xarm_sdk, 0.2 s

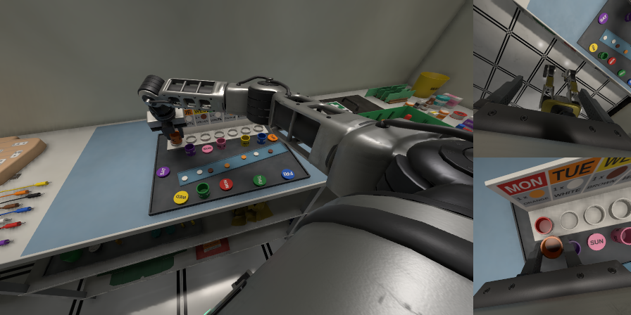R 625 -146 90, 32 -12 -94, -36 -93 0, 37. L 305 154 373, 0 0 -100, 0 -100 0, 110. Base. Head -37 46. Camera 104 -48 460, 56 -42 -72, -60 -80 0
right.set_servo_cartesian([624.6, -146.2, 89.9, -179.9, -19.9, -21.3])
right.set_gripper_position(288)
left.set_servo_cartesian([304.8, 153.9, 373.3, 179.9, 0.0, 0.1])
left.set_gripper_position(850)
base.move(0.0, 0.0, 0.0)
head.move(-36.7, 45.8)

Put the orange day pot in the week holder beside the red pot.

right.set_servo_cartesian([641.0, -189.5, 88.9, -179.9, -19.8, -21.4])
right.set_gripper_position(260)
left.set_servo_cartesian([305.0, 153.8, 373.3, 179.9, 0.0, 0.1])
base.move(-0.2, 0.0, 0.0)
head.move(-36.6, 45.8)
